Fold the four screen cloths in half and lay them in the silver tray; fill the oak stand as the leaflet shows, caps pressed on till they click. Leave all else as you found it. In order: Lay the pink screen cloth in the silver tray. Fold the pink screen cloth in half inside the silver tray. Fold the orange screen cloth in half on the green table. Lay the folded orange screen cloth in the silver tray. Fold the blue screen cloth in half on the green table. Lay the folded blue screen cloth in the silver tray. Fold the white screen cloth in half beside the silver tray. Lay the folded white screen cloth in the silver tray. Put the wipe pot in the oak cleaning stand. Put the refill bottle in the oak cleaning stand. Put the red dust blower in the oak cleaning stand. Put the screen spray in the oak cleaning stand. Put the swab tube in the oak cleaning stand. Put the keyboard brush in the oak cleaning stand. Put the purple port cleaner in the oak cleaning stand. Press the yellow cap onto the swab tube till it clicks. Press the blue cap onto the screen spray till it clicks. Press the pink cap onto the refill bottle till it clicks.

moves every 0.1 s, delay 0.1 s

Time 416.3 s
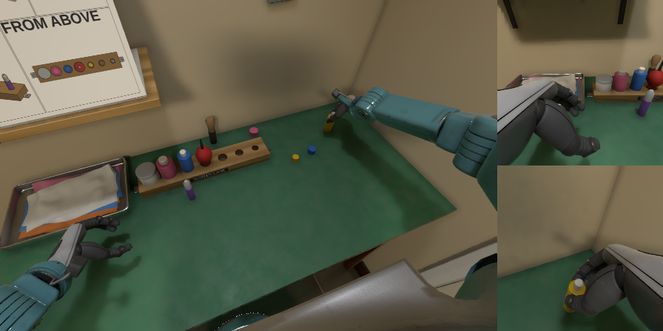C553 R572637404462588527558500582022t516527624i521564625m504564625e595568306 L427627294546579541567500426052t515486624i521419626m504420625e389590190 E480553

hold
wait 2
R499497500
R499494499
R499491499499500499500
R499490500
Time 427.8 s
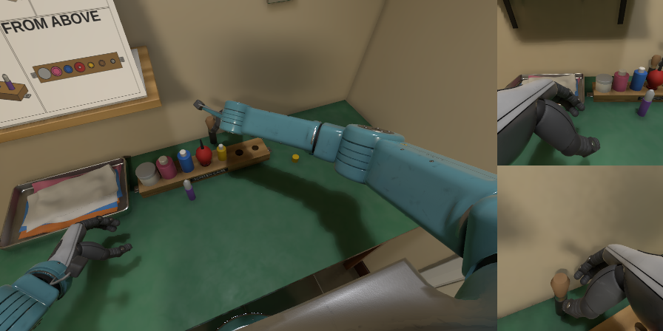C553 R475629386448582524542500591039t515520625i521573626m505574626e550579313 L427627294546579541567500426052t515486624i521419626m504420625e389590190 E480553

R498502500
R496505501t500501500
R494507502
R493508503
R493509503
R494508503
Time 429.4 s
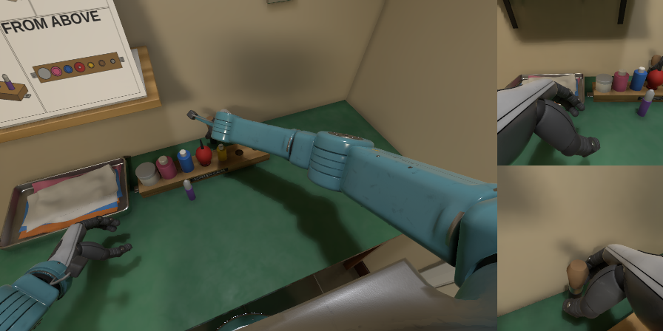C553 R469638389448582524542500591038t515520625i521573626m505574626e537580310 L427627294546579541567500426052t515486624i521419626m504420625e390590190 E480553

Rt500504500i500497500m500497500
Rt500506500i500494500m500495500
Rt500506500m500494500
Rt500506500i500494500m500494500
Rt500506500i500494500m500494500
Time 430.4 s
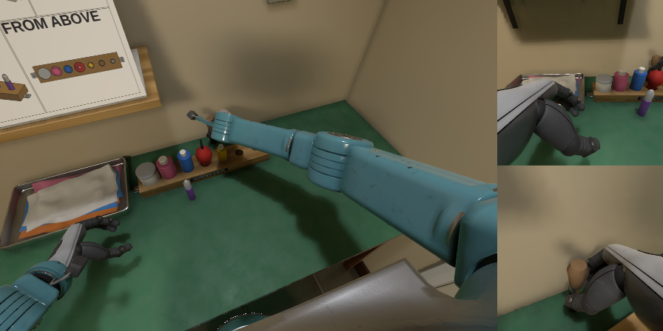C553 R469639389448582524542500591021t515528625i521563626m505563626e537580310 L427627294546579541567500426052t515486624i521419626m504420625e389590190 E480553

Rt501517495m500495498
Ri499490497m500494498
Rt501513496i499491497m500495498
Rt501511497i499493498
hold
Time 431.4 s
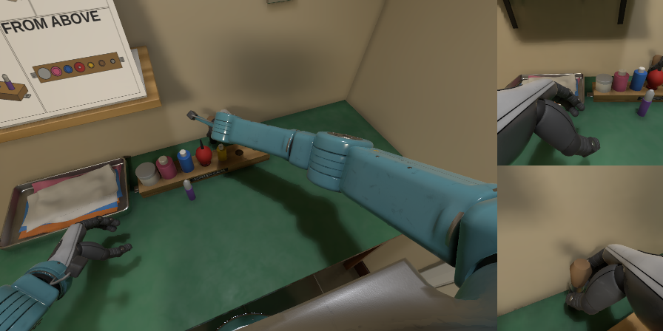C553 R469639389448582524542500591018t515530624i521563625m504564625e537580310 L427627294546579541567500426052t515486624i521419626m504420625e390590190 E480553

R501491500501500498500
R501489499501499497500
R501488499501499497500e507494506
R502488499502499498500
R503489500
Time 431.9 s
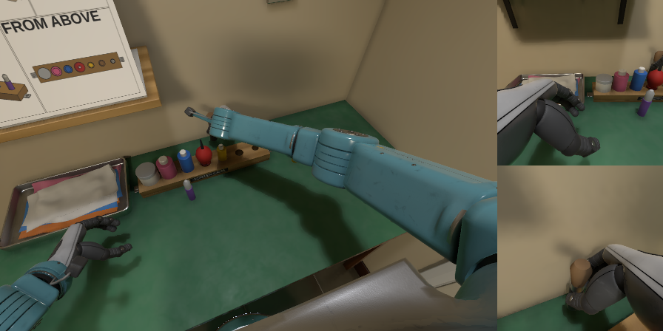C553 R469634389451584525542497591018t515530624i521563625m504564625e540579311 L427627294546579541567500426052t515486624i521419626m504420625e390590190 E480553

R503491499501499499500
R506492499500498499500
R508493498500496499500
R514494498500495500500
R517495496500493500500
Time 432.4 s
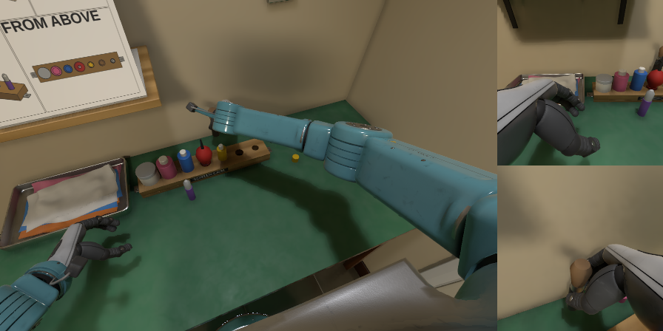C553 R472629388452584525538494592018t515530624i521563625m504564625e546578313 L427627294546579541567500426052t515486624i521419626m504420625e390590190 E480553

R519496495500491500500
R520496494500490500500
R519497493500489500500
R516498492499489500500
R514499489499488500500
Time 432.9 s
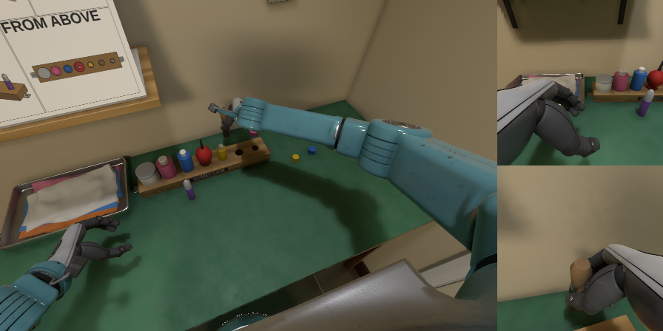C553 R482627385449584517523494597018t515530624i521563625m504564625e562577314 L427627294546579541567500426052t515486624i521419626m504420625e389590190 E480553

R513500487500486500500e527491499
R513501485500485500500e527489499
R513500484500485501500t501513497i499492498m501495498
R510501485499488501500t501515496i499491497
R508501487499491500500t501513497i499491498
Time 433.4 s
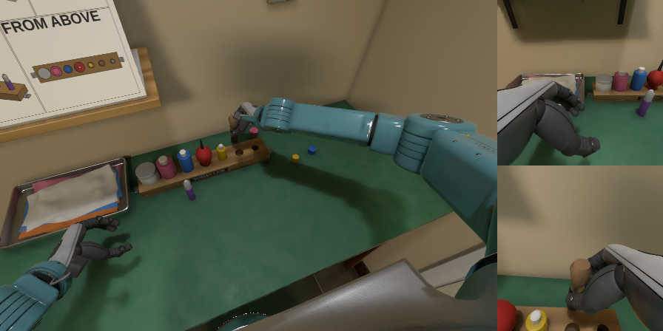C553 R489627377446584504498494600018t515530624i521563625m504564625e576573313 L427627294546579541567500426052t515486624i521419626m504420625e389590190 E480553

R504501490500495500500t500511497i500492498
R502502493
R501504494
R501503495
R501503496
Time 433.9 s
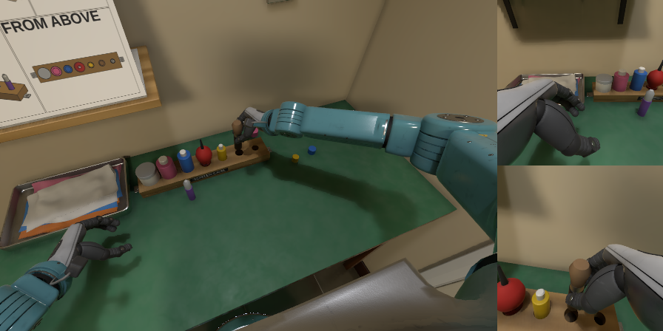C553 R491628372446584499490494599019t515530625i521563626m505564625e581572312 L427627294546579541567500426052t515486624i521419626m504420625e390590190 E480553

R501502498
R500501499
hold
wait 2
R500501500499500499500
R500502499498500499500
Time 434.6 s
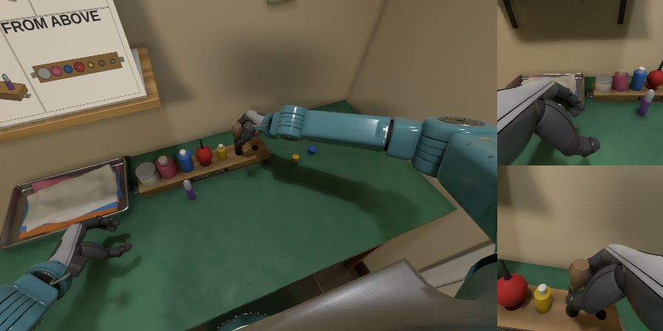C553 R491629370446584499490494599019t515530625i522563626m505564625e582573311 L427627294546579541567500426052t515486624i521419626m504420625e389590190 E480553

hold
R501502499498500500500
R501502499
R501502500499500499500
hold
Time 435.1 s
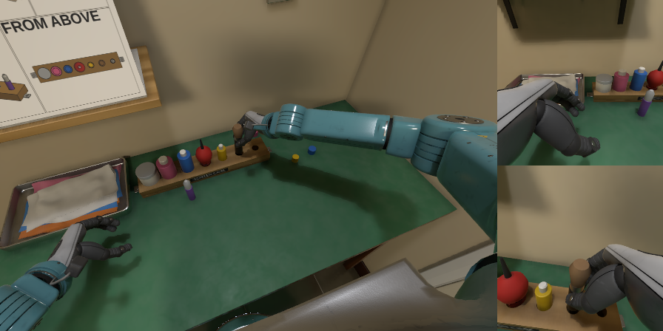C553 R491630370446584497490497599019t515530625i522563626m505564625e581572312 L427627294546579541567500426052t515486624i521419626m504420625e389590190 E480553

hold
Rt501512497
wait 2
R500501499
hold
R500502500499500500500
R500503500
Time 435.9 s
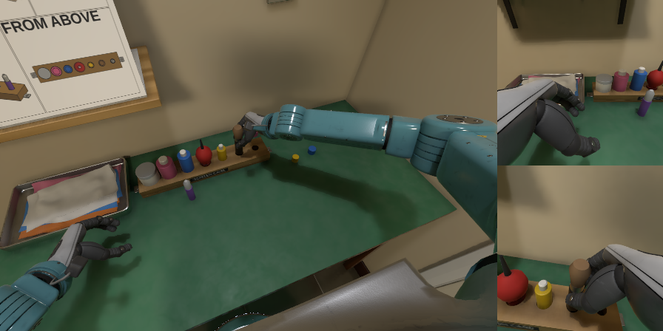C553 R492630370447585496490498599019t515530625i522563626m505564625e581572312 L427627294546579541567500426052t515486624i521419626m504420625e389590190 E480553

R500504500
R500504500
R500503500
R500504500
R500505500
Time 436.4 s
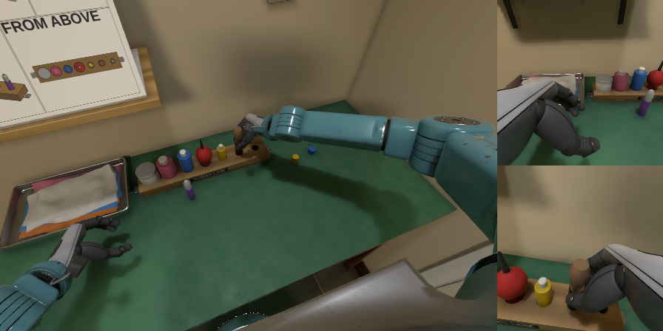C553 R492632370447585495490499599019t515530625i522563626m505564625e580573311 L427627294546579541567500426052t515486624i521419626m504420625e389590190 E480553

R500505500
R500504500
R500505500
R500505500
R500504500
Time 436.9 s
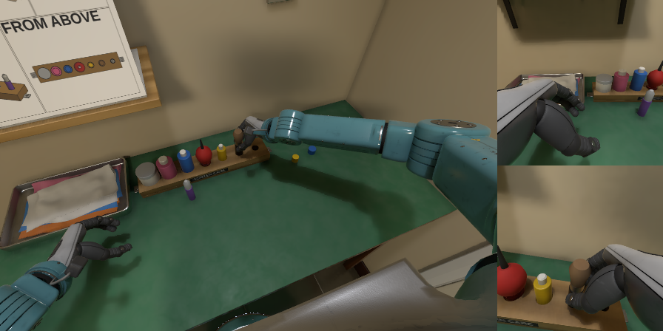C553 R492635370447585495490499599019t515530625i522563626m505564625e580574311 L427627294546579541567500426052t515486624i521419626m504420625e389590190 E480553

R500502500
R500502500
Rt502512497m500496499
hold
hold
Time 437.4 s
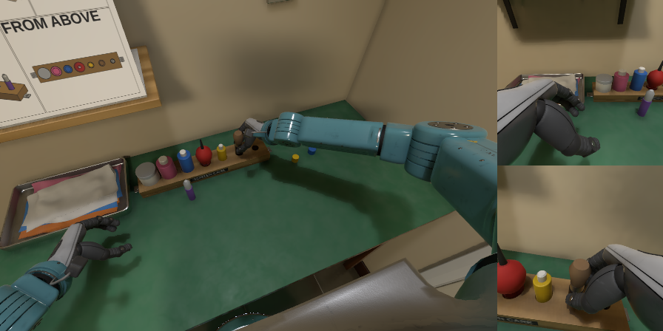C553 R492636370447585495490499599019t515530625i522563626m505564625e579575311 L427627294546579541567500426052t515486624i521419626m504420625e389590190 E480553

Rt501506499i499496499m500498499
Rt499500500i500499500m500500499
Rt500499500i500501500m500501500
Rt500499500i500502500m500502500
R500500500t500499500i500503500m500503501
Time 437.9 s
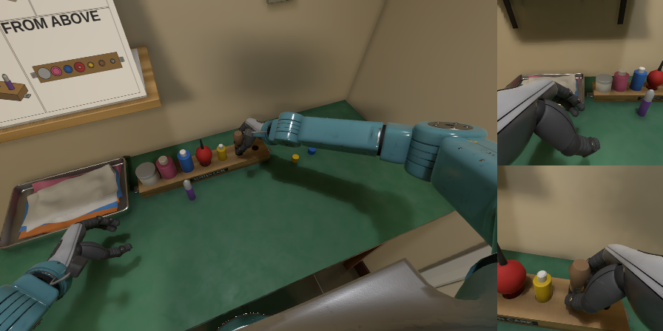C553 R492636370447585495490499599021t516528625i521564626m505564625e579575311 L427627294546579541567500426052t515486624i521419626m504420625e389590190 E480553

Rt500498500i500503500m500503500
Rt500492500i500508500m500508500
Ri500508500
hold
Rm500502500
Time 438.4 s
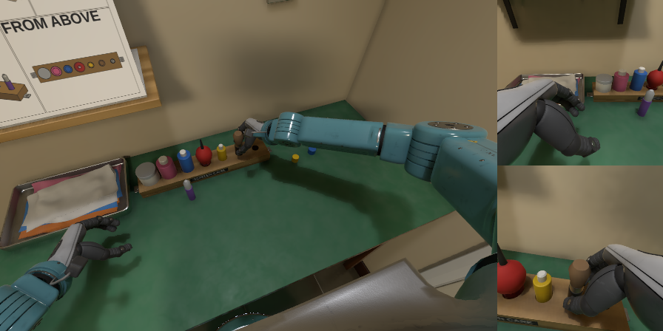C553 R492636370447585496490499599036t516522625i521572626m505572625e579575311 L427627294546579541567500426052t515486624i521419626m504420625e389590190 E480553

hold
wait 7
R501499500
R502497500
R505495501
R508492501
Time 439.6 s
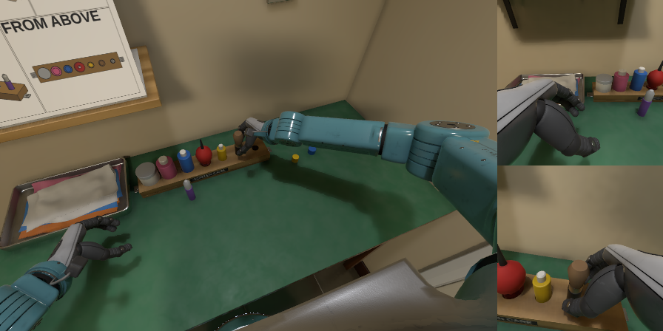C553 R492635370447585496490499599040t516520625i521574626m504574625e580575311 L427627294546579541567500426052t515486624i521419626m504420625e389590190 E480553

R510490501
R511489502
R511489502e511489501
R510490500e511489501
R510492498
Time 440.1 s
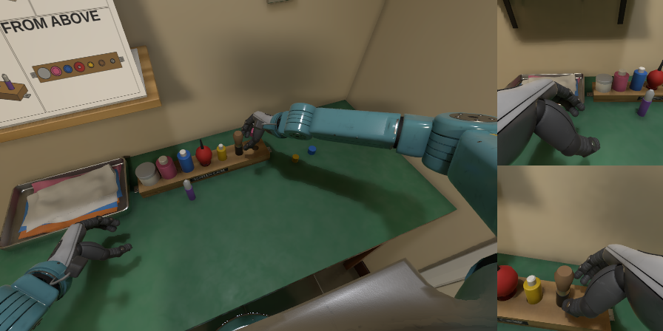C553 R498630370447585496490499599040t516520625i521574626m504574625e585571311 L427627294546579541567500426052t515486624i521419626m504420625e389590190 E480553

R510493496500502501500
R511493494499504501500i500499500
R511494491499505501500
R511495489499505500500m500499500
R509496488499505500500
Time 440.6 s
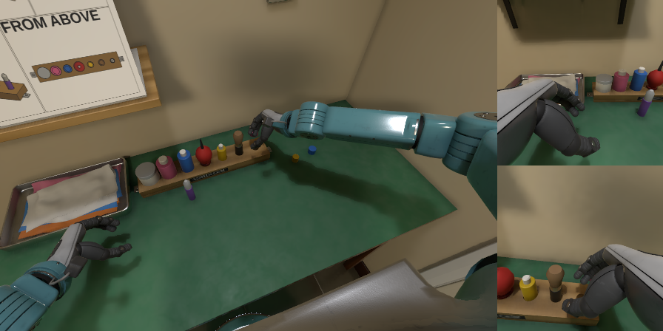C553 R503626367446584498496500600039t516520625i521573626m504574625e591569308 L427627294546579541567500426052t515486624i521419626m504420625e389590190 E480553

R506496486500504500500
R501498482500503500500
R495499479500503499500t499501500
R488499476499502498500
R483498473499502498500i500499500
